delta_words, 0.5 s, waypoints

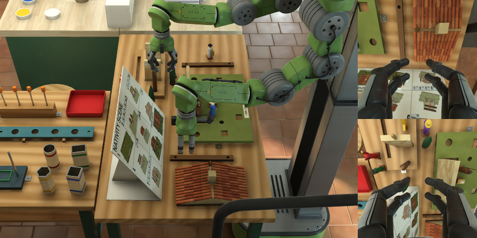R -56 1194 1467, 1 100 0, 100 -1 0, 31, tips 18 -23 146, 18 24 146, -18 24 146, -18 -24 146. L 31 1227 1079, 1 100 -1, 0 -1 -100, 34, tips 18 25 146, 18 -25 146, -18 -25 146, -18 25 146. Base. Camera 1383, 0 71 70, 100 -1 0

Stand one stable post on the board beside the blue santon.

R left 38 down 7 away 20 ccw 1t500500500i500500500m500500500r500500500 L right 0 close 1t500500500i500500500m500500500r500500500 B500500500
